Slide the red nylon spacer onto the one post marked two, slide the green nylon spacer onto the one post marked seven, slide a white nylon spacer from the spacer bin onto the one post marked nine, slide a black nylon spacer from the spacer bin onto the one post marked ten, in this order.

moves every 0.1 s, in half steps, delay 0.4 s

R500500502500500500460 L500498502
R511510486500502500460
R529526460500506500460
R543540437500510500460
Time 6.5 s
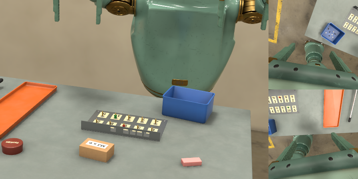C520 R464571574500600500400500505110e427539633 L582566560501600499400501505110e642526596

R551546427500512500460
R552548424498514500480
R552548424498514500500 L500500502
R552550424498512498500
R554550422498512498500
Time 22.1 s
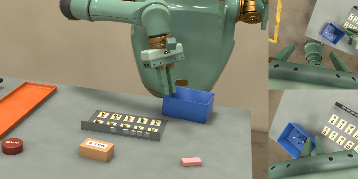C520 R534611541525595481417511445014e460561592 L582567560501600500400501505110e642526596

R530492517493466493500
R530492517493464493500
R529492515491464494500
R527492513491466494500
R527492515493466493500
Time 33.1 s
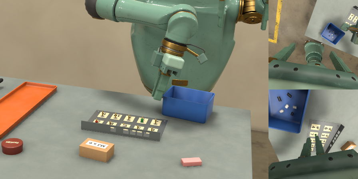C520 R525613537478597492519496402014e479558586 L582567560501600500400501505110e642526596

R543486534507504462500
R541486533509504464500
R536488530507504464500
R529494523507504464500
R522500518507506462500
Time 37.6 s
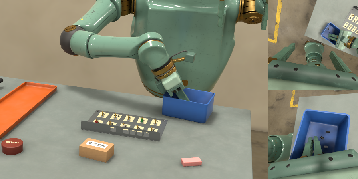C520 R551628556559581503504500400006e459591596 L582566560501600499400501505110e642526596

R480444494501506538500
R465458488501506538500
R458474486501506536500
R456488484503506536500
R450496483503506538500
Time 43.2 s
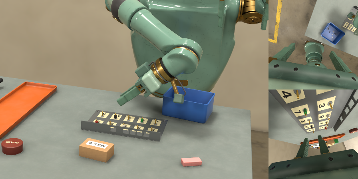C520 R500614536429569516478500402030e499560585 L582566560501600500400501505110e642526596

R504490501499500494500
hold
hold
hold
hold
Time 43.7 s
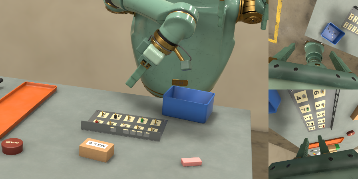C520 R506602535446583513478500403030e493549587 L582566560501600499400501505110e642526596

hold
hold
hold
hold
hold
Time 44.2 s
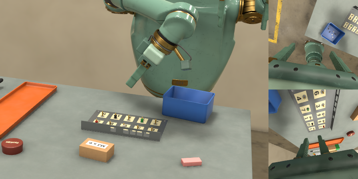C520 R506603535446583513478500403030e492549587 L582566560501600499400501505110e642526596

hold
hold
hold
hold
hold
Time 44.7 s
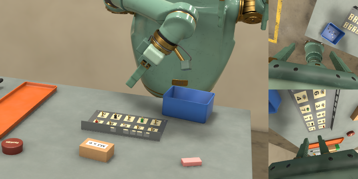C520 R506603535446583513478500403030e492549587 L582566560501600499400501505110e642526596

done
